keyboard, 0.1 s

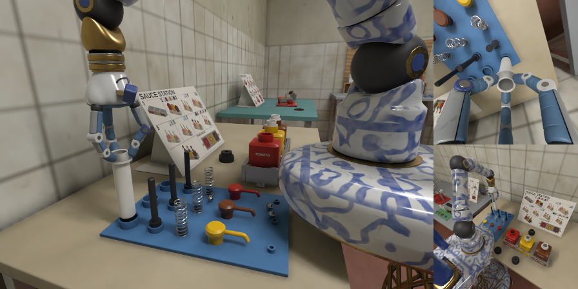R -194 140 437, 0 100 0, -98 0 -19, 27, tips 0 -22 146, 20 11 146, -18 10 146. Base. Camera 314, 0 29 96, 100 2 0

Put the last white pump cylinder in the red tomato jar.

> d3 r20 w3 x16
